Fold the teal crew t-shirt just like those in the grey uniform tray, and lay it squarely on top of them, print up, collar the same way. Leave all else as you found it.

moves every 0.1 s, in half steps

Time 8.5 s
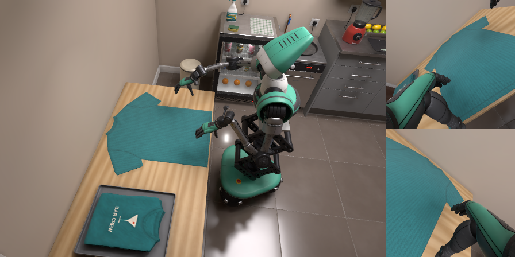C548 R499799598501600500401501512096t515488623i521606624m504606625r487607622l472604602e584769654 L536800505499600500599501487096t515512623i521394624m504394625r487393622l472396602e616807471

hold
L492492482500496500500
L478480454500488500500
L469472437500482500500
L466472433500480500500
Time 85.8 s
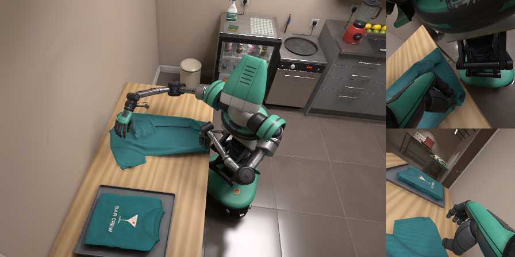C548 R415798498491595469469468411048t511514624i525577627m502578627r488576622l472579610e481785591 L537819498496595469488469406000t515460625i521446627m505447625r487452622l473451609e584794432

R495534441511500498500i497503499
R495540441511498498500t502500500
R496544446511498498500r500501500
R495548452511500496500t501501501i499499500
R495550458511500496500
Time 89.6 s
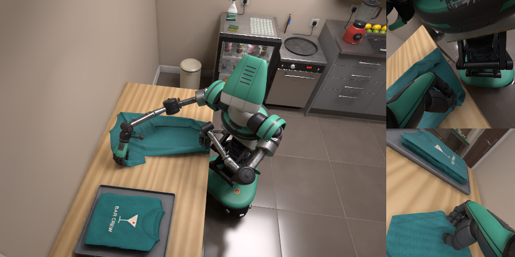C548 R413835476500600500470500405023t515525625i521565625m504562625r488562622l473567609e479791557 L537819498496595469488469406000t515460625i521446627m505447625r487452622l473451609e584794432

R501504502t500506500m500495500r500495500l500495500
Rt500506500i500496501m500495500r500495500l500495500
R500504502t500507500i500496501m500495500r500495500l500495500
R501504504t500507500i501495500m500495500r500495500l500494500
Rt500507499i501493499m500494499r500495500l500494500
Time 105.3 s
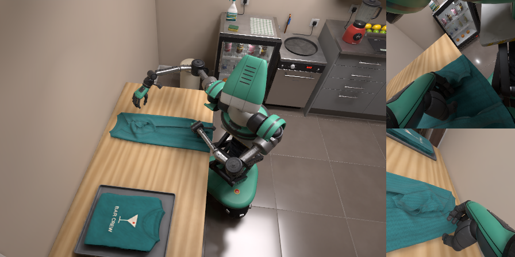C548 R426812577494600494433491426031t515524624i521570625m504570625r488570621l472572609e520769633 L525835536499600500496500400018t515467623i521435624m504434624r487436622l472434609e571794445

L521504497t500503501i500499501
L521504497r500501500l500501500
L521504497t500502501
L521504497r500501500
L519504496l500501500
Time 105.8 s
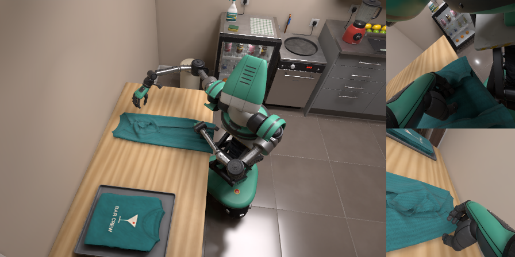C548 R426812577494600494433491426031t515524624i521570625m504570625r488570621l472572609e520769633 L530834535499600500496500400021t514470624i521435625m504434625r487438622l472436609e573794442

L517504496r500501500
L515504497
L513504499r500501500
L509504498t501501500
hold
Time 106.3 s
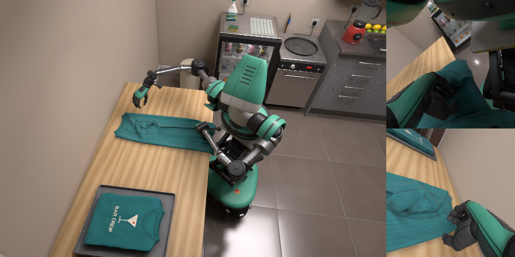C548 R426812577494600494433491426031t515524624i521570625m504570625r488570621l472572609e520769633 L533834535499600500496500400021t514470624i521435625m504434625r487439622l472437609e574794441

hold
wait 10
L506504499
L511504498
L511504496
L511502496
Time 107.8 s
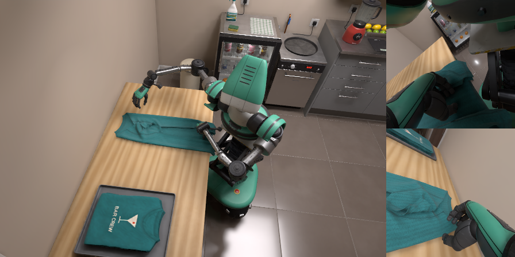C548 R426812577494600494433491426031t515524624i521570625m504570625r488570621l472572609e520769633 L534834535499600500496500400022t514471624i521435625m504434625r487439622l472437609e575795440

L509486498499494498500
L505468497499488498500
L498456489500486500500m500501500
L496456474500486502500t500504500i500497500m500498500r500492500l501492500
L491458449500484500500e527474465
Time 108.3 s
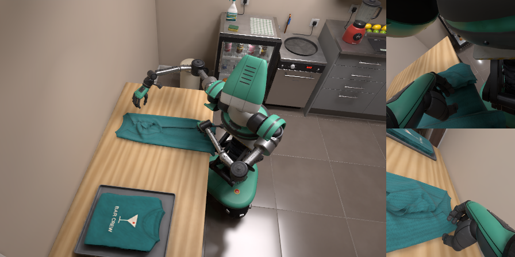C548 R426812577494600494433491426031t515524624i521570625m504570625r488570621l472572609e520769633 L535826532500600500505500400023t515472624i521434625m504434625r487438622l472435609e577791437

L487460431500482500500
L487462433500480500500l500498500
L490464444500480500500
L491466449500480498500
L491468449499478498500
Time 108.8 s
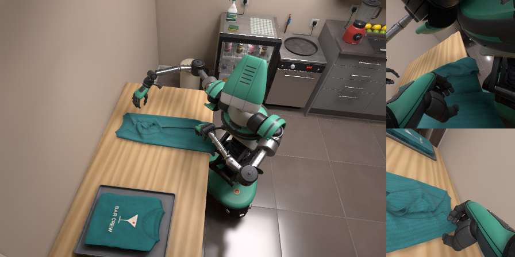C548 R426812577494600494433491426031t515524624i521570625m504570625r488570621l472572609e520769633 L531816515500600501524501403028t515475624i521431625m504432625r487431622l473429609e586786427

L490472446498476500500
L490476444500476500500
L489478440500474500500
L490482438500474500500
L490486438498474500500e540484478
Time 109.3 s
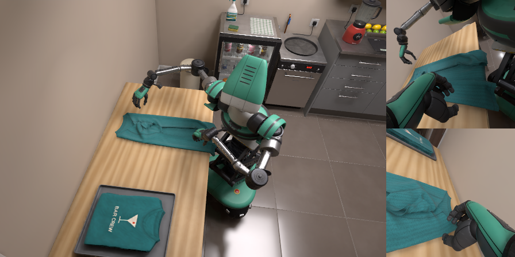C548 R426812577494600494433491426031t515524624i521570625m504570625r488570621l472572609e520769633 L528810499500600501546501411028t515475624i521431625m504432625r487431622l473429609e596783421

L488488438498472500500e539484480
L486492435500472500500e541488483
L489496434500472500500
L489500432498470500500
L487500431498470500500
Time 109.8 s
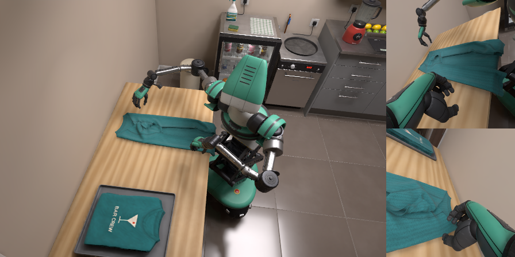C548 R426812577494600494433491426031t515524624i521570625m504570625r488570621l472572609e520769633 L525808482500600500568500426028t515475624i521431625m504432625r487431622l473429609e607780417

L487500431500470500500
L487500431500470500500
L487500431500470500500
L488500429500470500500
L488500429498470500500
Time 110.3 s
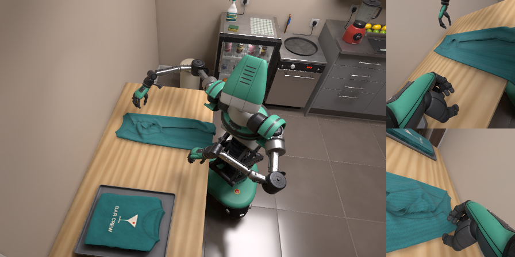C548 R426812577494600494433491426031t515524624i521570625m504570625r488570621l472572609e520769633 L521808462500600501586500449028t515475624i521431625m504432625r487431622l473429609e616779415

L487500431498470500500
L487500431498470500500
L487500433500472502500e517490498
L489498434500472502500
L488498436498472500500
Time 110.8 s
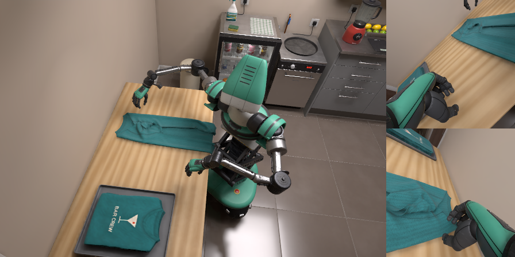C548 R426812577494600494433491426031t515524624i521570625m504570625r488570621l472572609e520769633 L518808444500600500596500474028t515475624i521431625m504432625r487431622l473429609e620777414

L488500438498472500500
L488500438500474500500
L489500440500474500500
L491498442498476500500
L490498446498476501500
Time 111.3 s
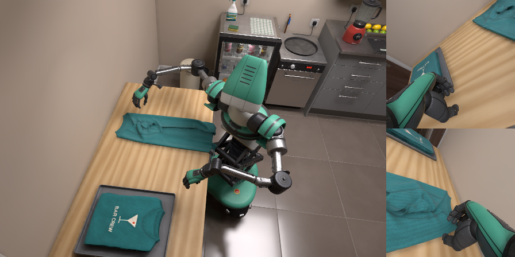C548 R426812577494600494433491426031t515524624i521570625m504570625r488570621l472572609e520769633 L515808427500600500600500498028t515475624i521431625m504432625r487431622l473429609e621777414

L489500448500476502500
L491500449500478500500
L491500451500480500500
L492500455498480500500e494490499
L493500459498482500500
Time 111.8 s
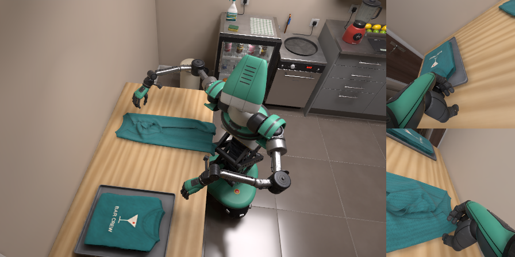C548 R426812577494600494433492426031t515524624i521570625m504570625r488570621l472572609e520769633 L512808413500600500598500519028t515475624i521431625m504432625r487431622l473429609e619776414

L493498461500484500500
L492498463500484500500
L494498466498484500500
L497500470498488500500
L498500483500492502500
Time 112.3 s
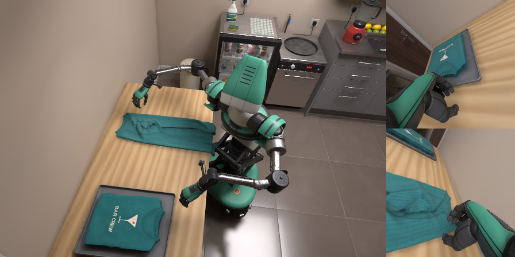C548 R426812577494600494433491426031t515524624i521570625m504570625r488570621l472572609e520769633 L510808404500600500595500532028t515475624i521431625m504432625r487431622l473429609e617775414

hold
L500498500500500500500
hold
hold
hold
R500500498
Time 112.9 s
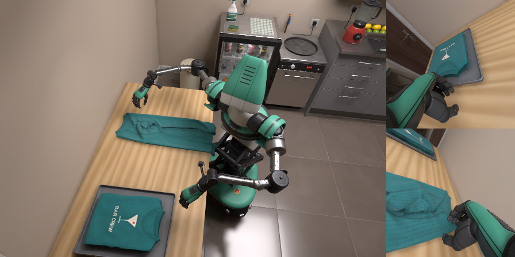C548 R426812577494600494433491426031t515524624i521570625m504570625r488570621l472572609e520769633 L510808403500600500594500534028t515475624i521431625m504432625r487431622l473429609e617775414

R501500496 B500500499
R499500494500498500500 B500500497
R497498493 B500500496
R498498491500498500500 B501500495
R499500487500498500500 B501501494
